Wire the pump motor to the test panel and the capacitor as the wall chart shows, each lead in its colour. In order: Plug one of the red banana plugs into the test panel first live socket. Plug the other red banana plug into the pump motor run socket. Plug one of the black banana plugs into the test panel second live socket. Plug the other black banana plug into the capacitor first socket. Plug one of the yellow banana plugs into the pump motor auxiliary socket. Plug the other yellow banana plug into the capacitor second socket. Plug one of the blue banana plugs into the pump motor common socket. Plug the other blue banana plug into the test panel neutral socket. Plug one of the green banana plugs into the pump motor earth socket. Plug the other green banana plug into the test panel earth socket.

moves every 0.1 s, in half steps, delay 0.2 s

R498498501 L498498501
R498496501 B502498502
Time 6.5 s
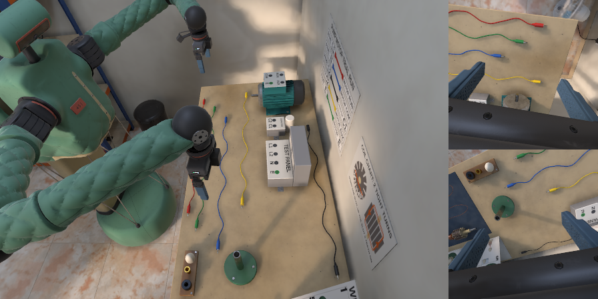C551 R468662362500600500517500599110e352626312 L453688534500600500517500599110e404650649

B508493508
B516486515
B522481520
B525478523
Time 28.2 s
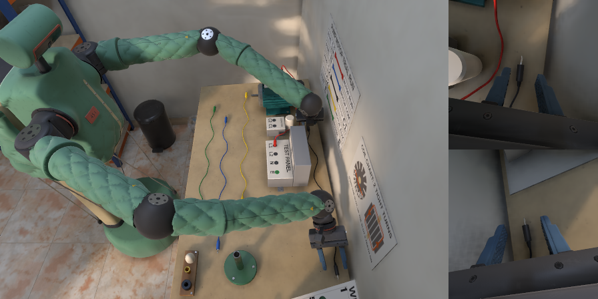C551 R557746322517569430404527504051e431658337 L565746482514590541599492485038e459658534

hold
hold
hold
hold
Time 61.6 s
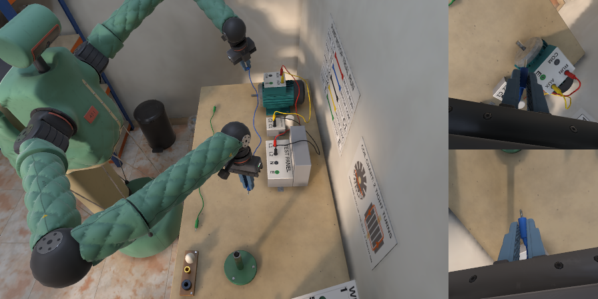C551 R496703381512598485411518541011e394634304 L502688521518596519585475546012e421615612

R571510606543518477500 L566494538460474472500e478550546
R562524603545520476500 L558508537458472472500e478556546
R550542599545522476500 L546524535457472473500
R539554588545520476500e528564513 L535538528458472470500
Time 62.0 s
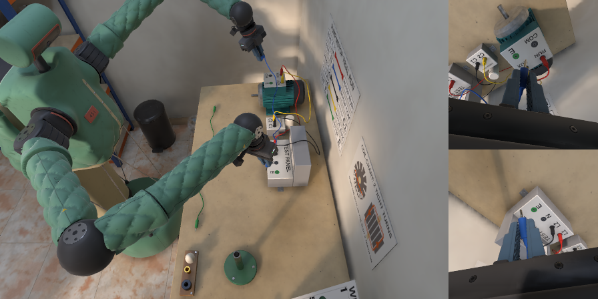C551 R513704403528595512421516559011e403638310 L518685529535594497569477569012e415623623

R526568574544520474500e520570508 L523550524458472470500
R516576558542520475500 L512560517459474474500
R506580542536516481500 L506562511467478478500
R500570525527510486500 L501556502475484483500e498548511
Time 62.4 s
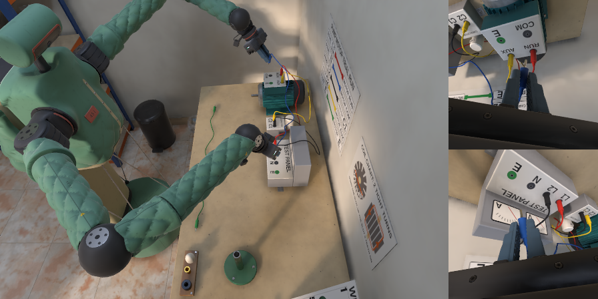C551 R521716421547581534434507575011e408650311 L526694535556580478548490587012e407636635

R496558512516506490500 L497544499486492490500e503528503
R494538502 L495528498494498496500e509520497
R496518499 L497512499
L497502499
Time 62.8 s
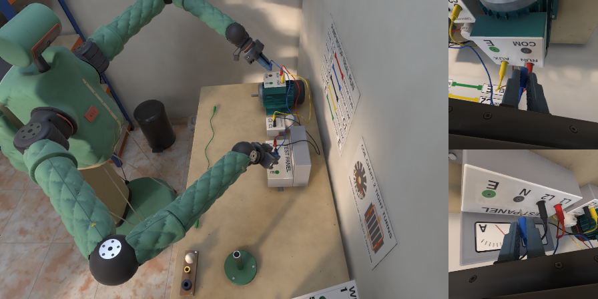C551 R522730427557570543439500580011e408663310 L527705537566570472539500592012e402646641

hold
hold
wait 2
R497498497 L497496497
R496498495 L496494495
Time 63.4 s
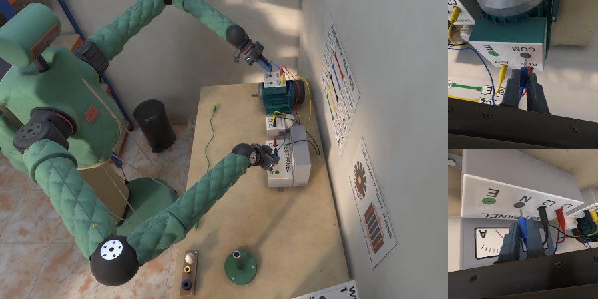C551 R522732427557570543439500580011e408665310 L527706537566570472539500592012e402647641

R496498495
hold
hold
R496500499 L499502498
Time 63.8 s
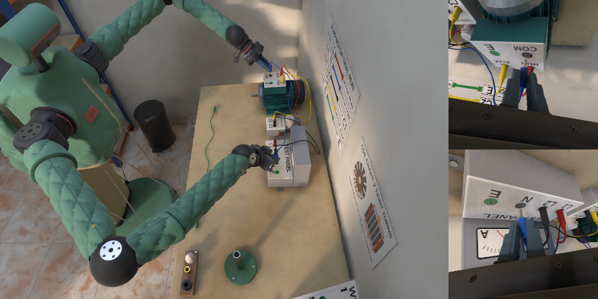C551 R522732426557570543439500580011e407665310 L527706536566570472539500592012e402647641

R496504501 L499506498
R498506501 L499506498
R497506499 L497506499
R497508499 L497506499
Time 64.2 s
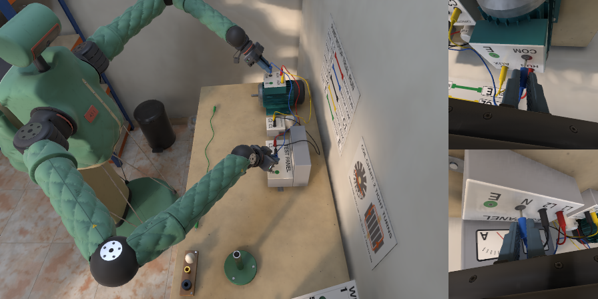C551 R522733426557570543439500580011e407665310 L527707536566570472539500592012e403648641

R497508499 L497508499
R497512499 L499514498
R497518499 L499516498
R497522499 L499520498
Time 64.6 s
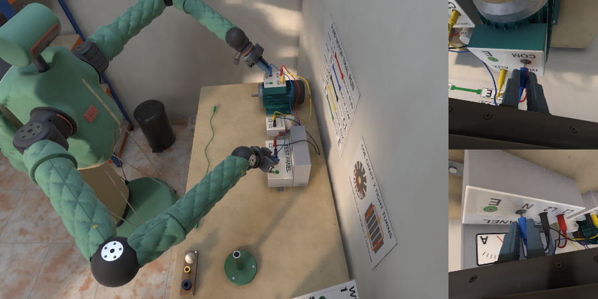C551 R522734426557570543439500580011e408667310 L527709536566570472539500592012e403648641

R497522499 L499520498
R497526499 L499524498
R499528498 L499526498
R497524499 L499522498
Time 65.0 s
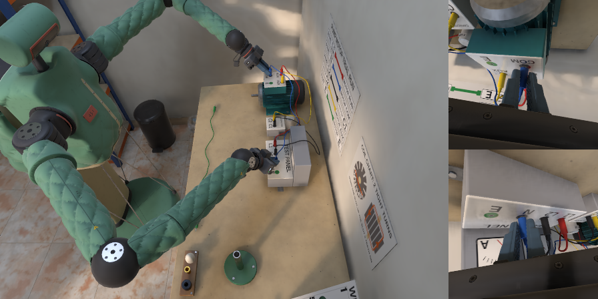C551 R521737426558569544439501580011e408669310 L527712536567569472539500592012e403650641

R497526499 L499524498
Le515500488
Re512498511
hold
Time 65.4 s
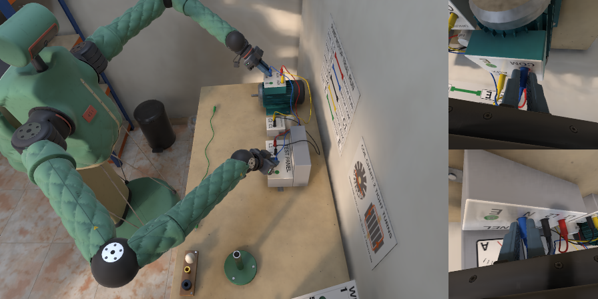C551 R521737426559568544439501580011e408670310 L527712536568568472539500592012e403650641

hold
R497516499 L499514498
R497506499 L499504496
R497500499 L499498496
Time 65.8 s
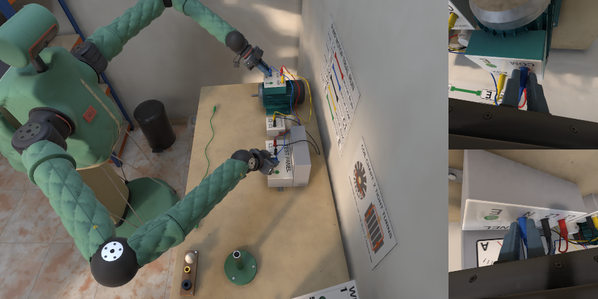C551 R521737426558568544439500579011e408669311 L527712536567568472539500592012e403650641

R497496499 L499494496
R497494499
R497494499500500500511 L499494498499500498511
R497496499
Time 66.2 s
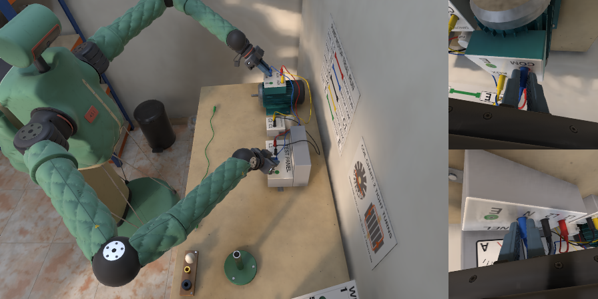C551 R522737426557570543439500579011e408668310 L527712536565570472539500592012e403650641

R497498499 L497496497
hold
L497498499
hold
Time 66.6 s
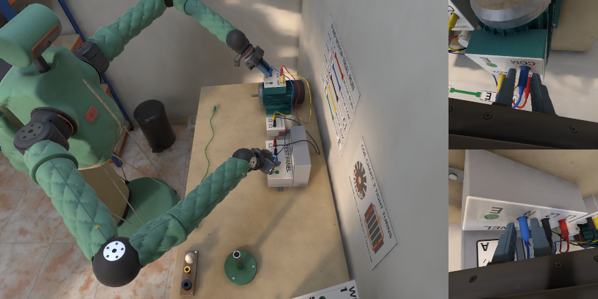C551 R522737426557570544439500579022e408667310 L527712536566570472539500592023e403650641

hold
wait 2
R489494493 L486492503503500501500
R476488485496498501500 L473486507505502502500
R460480478487494507500 L459480510511508507500e492478503
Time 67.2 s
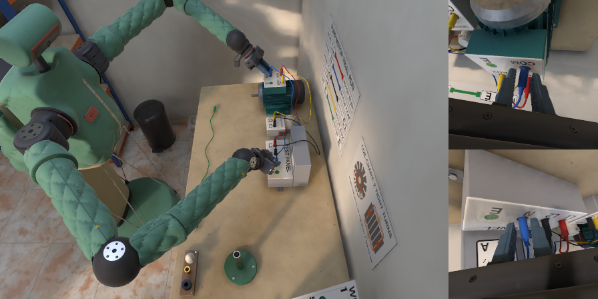C551 R521737426557570544439500579022e408667310 L527712536566570472539500592023e403650641

R450476471479490512500 L445476511522514514500
R436476469470486517500 L436476510532522518500
R425480467463484521500e501446504 L427482504538526525500
R420484467459482523500e505448507 L425486499541526526500
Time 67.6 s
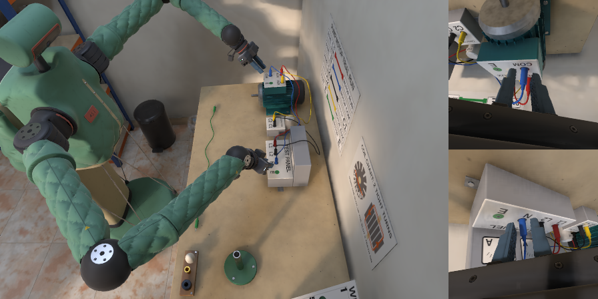C551 R512733421550578538435505576022e404662307 L517708539559577476546492588023e399645643

R415488464457482523509e505454509 L421492494541528526509
R409494458457482523500e503458508 L420500490543528525500
R408498454458482525500e502466506 L419508488543528525500
R406502448458482525500e502468506 L418514484542528528500
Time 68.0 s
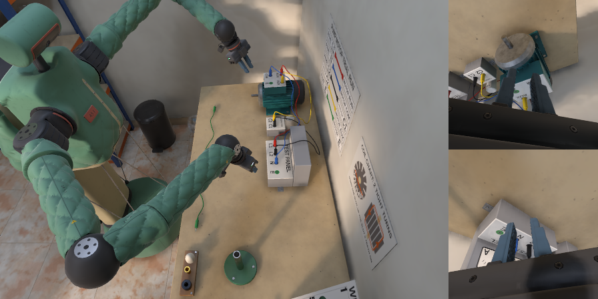C551 R492731412530594514423516561031e401648306 L498706538538592495568476569023e400635640

R404508445459482523500e499470504 L416520483542528528500
R403510436459482523500 L417528482543528525500
R401512431457482523500 L417534482543528525500e559474439
R405518428458482525500 L418544484541526526500e563478433
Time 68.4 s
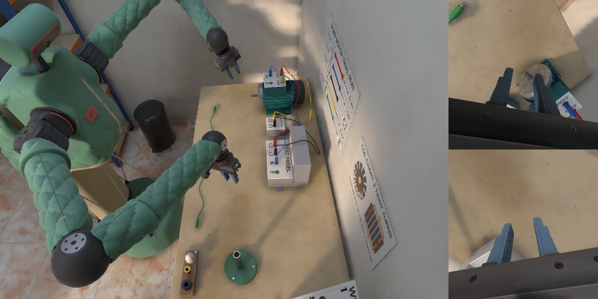C551 R474732402515598491414518547031e399643305 L483710536523596515584473548032e405629635

R410522424458482525500 L421550486541528526500e569484425
R416524424457482523500 L428558487543528525500
R421528426457482523500 L434568487543528525500
R432532435457482523500 L444576490541526526500
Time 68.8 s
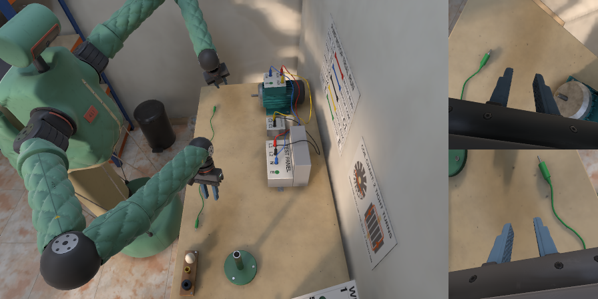C551 R454736386502593462405514529031e396640303 L466721533511591541596479521032e416624622

R445534445459482523500e540502530 L453582493538526525500e582528395
R461534461466486518500 L467580497533522520500
R477528476475490513500 L478568499524516515500
R488520489486494507500 L488550502513508508500
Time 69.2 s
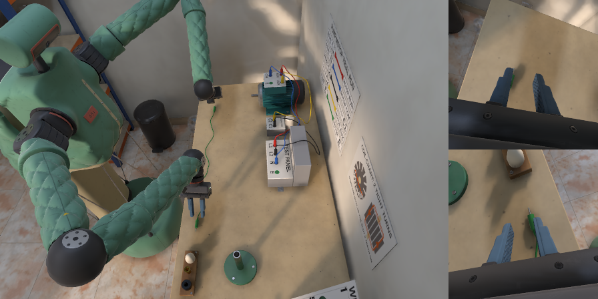C551 R441744372494577437401504513031e399640305 L455738531507576565600494496032e433627603

R493512498492496503500 L494532502
L496516501
R496500501
R498498501
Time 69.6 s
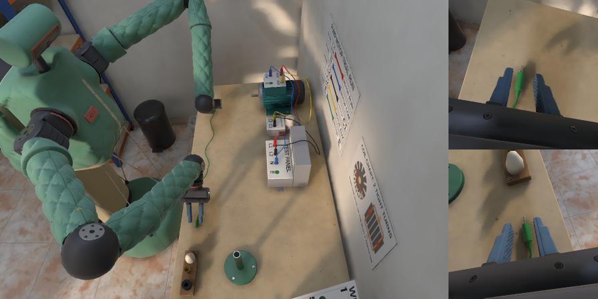C551 R439749370494571429400500509031e404642309 L453748531506570571600500491032e441634592

hold
hold
hold
R499496504 L497498503
R500496506 L498498505
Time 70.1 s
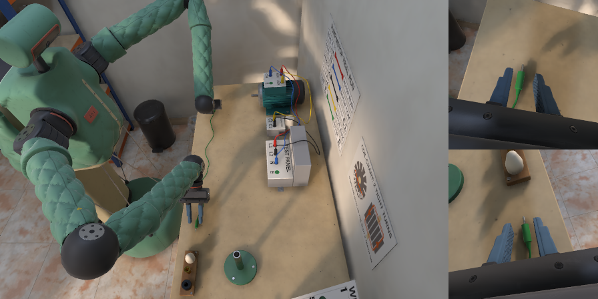C551 R439749369494571429400500509031e404642309 L453748530506570571600500491032e441634592

hold
R499496503
L499498503
hold
R499502503500500500492 L497504503500500500492
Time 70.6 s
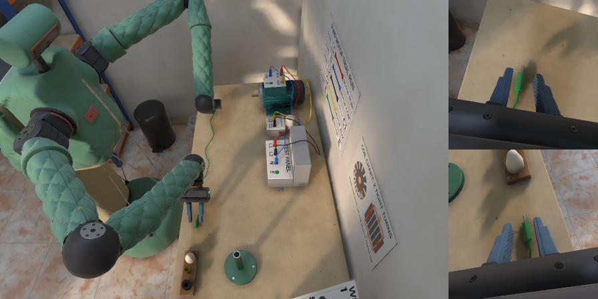C551 R439749370494571429400500509031e404642310 L453748531506570571600500491032e441634593

R497514503 L496516501
R496522501 L496524501
R498522501 L499524503
R499516503 L499518503
R499508503 L496508501e507508489
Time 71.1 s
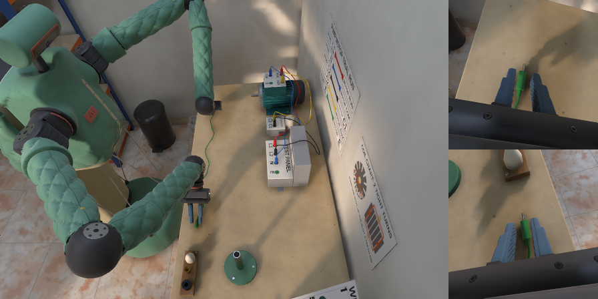C551 R439752370494571430400500509023e405644310 L453752531506570571600500491024e442636592

R496502501 L496502501
hold
hold
R498498501500498500477 L499498503500500500477
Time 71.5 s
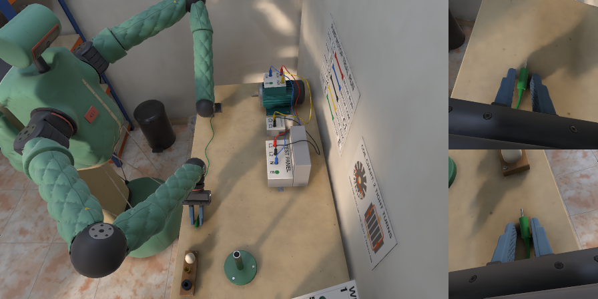C551 R439755370494571430400500509023e406645311 L453755531506570571600500491024e442638591

hold
hold
hold
hold
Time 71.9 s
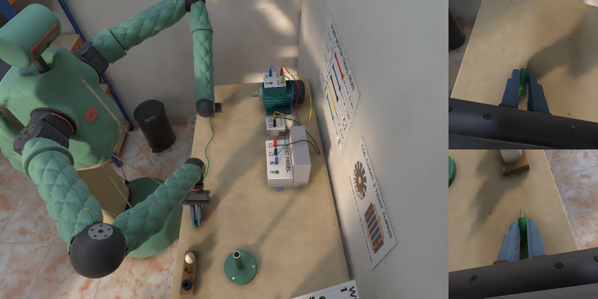C551 R439755370494571430400500508011e406645310 L453755531506570571600500491011e442638591

hold
R499486503e506492506 L498486501
R501472502502502499500e498486501 L500470500497500499500
R503450503505504496500e483478489 L503448501492496496500
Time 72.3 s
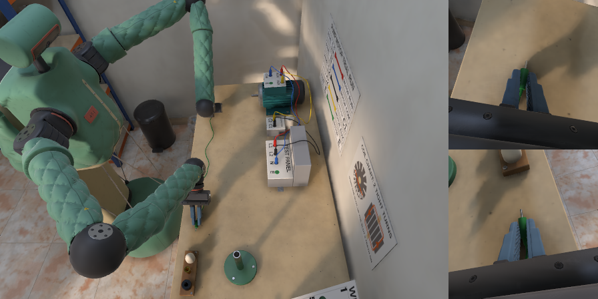C551 R439754370494571430400500508011e406644311 L453754531506570571600500491011e442637591

R506432506511506494500e469474479 L505430502487494494500
R518416515521510488500e456470471 L516410503478488491500
R533406522530514483500e444472462 L530398500468482486500
R551406531535516479500e451480469 L546398499462480482500
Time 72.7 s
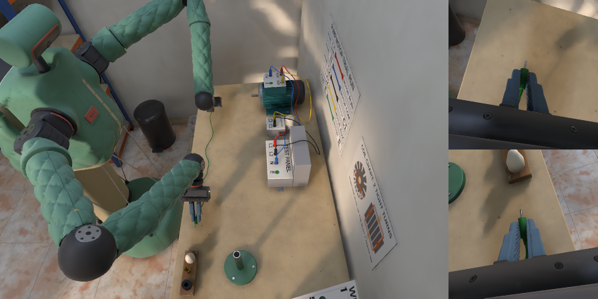C551 R440745371494574433401502511011e401640307 L454744531507574567600497493011e438631597

R566414536539518478500e463486479 L559402498458478483500
R580428542540518480500e485490493 L571414496458478483500
R594436550541518477500e501496502 L583420494457478481500
R600448556543518477500e513504508 L589430494457478479500
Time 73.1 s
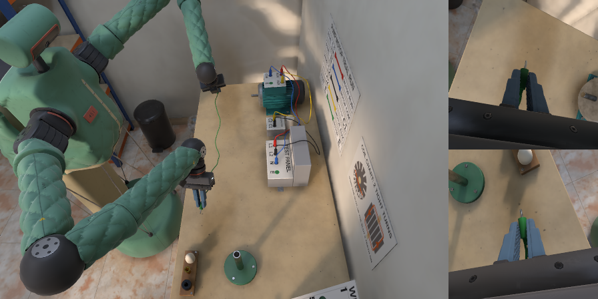C551 R450726377499589454404512524011e389635300 L463723530508589546598486510011e422623615

R603460557541518477500e524510513 L591440493457478479500
R608472560541518477500e531514517 L594448490457478479500
R611484563542518475500e540524522 L596458490457478479500
R611496563542520475500e541534520 L598468489457478479500
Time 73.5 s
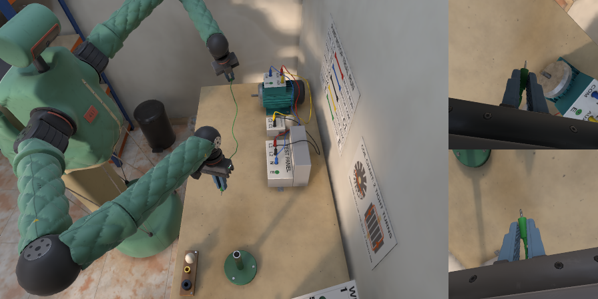C551 R472715388510598483411517542011e390634300 L483707529516597517592480533011e413625626

R606508560543520477500e541542520 L596476490457478479500
R603520559544518474500e538548518 L593486486454478478500
R598530555546520473500e536558517 L586494487452476479500
R585542549546520473500e530566513 L576506488452476477500
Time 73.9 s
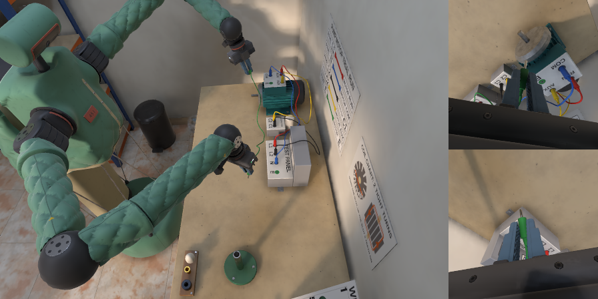C551 R497713401527596511421515560011e397640304 L505700526529595489582481554012e410631631

R568548542544520474500e525572510 L561516487454478478500
R547552530539518478500e517570507 L541524490459480480500
R530550519531512480500e510560503 L525528491469484483500
R514544510519508487500e510550505 L510528492480490490500e509528497
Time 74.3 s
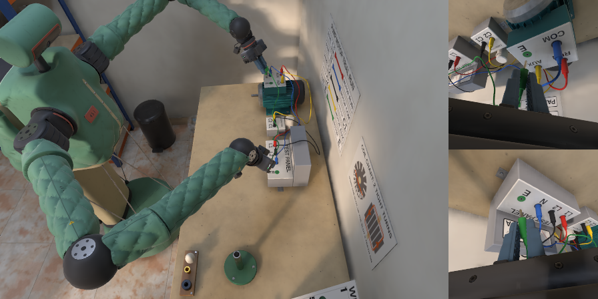C551 R517721412547581535434506575011e401652306 L522701524547581465568492573012e409641635

R502532506509504495500e512534509 L501522496490496497500e513522493
R497520503 L497512499497498499500
L497504499
hold
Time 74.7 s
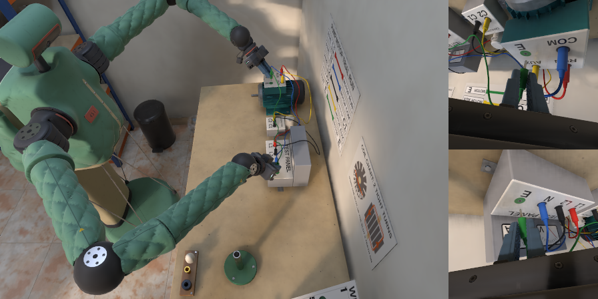C551 R522730415557570543439500580011e402661305 L526706523556570456561500579012e407647637

hold
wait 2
R497498499 L497498497
R497498497
L497496497
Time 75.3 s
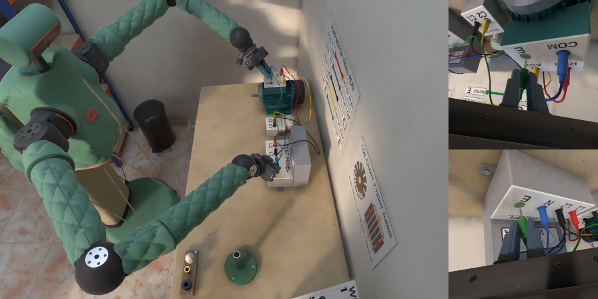C551 R521732415557570543439500580011e402661305 L526707523557570457561500579012e408648637

hold
hold
hold
R496500501 L497500499
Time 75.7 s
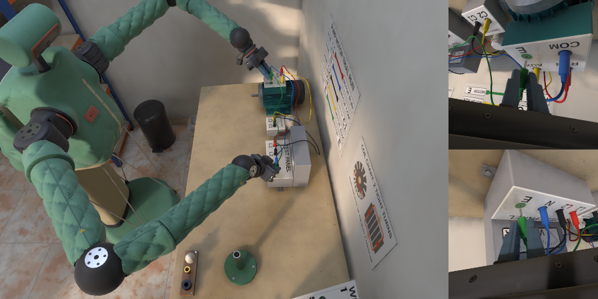C551 R521732414557570543439500580011e401661305 L526707522557570457561500579012e408648637

R496504501 L497504499
R496506501 L497506499
R497506499 L498508501
R497508499 L498508501
R498510501 L497508499
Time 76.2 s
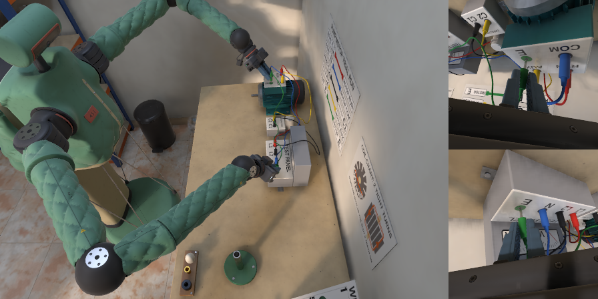C551 R521733415557570543439500580011e402662305 L526708522557570457561500579012e408648637

R497514499 L499512498
R497516499 L499516498
R497522499 L499520498
R497522499 L499520498500500500500
